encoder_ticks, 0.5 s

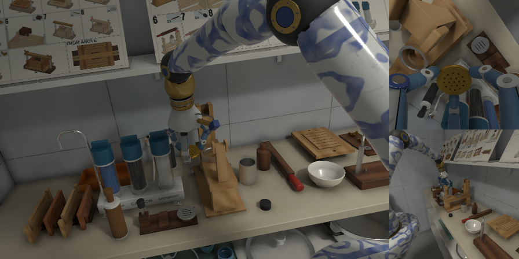R joints -40 34 -11 83 -1 55 -71, 553 268 198, 19 -4 -98, -21 98 -8, 52, tips 0 -34 147, 30 17 146, -29 17 146. Torso joints 536. Camera -132 354 585, 89 -14 -43, -20 -97 -11
1599,2437,1920,2987,2031,2677,1240,52,0,-34,147,30,17,146,-29,17,146,536

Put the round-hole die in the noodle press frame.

1728,2523,1909,2891,2100,2687,1249,37,0,-28,145,21,12,144,-21,12,144,536
